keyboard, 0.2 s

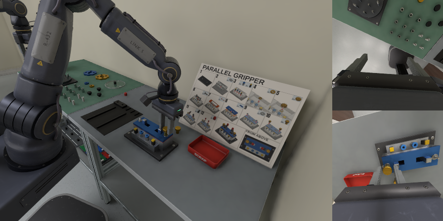R 13 393 501, -1 100 -1, -68 0 73, 33. L -689 264 905, 0 100 0, 94 0 -35, 110. Base. Camera 494, 2 53 85, 100 -4 0

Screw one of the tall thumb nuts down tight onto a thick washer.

R> q24
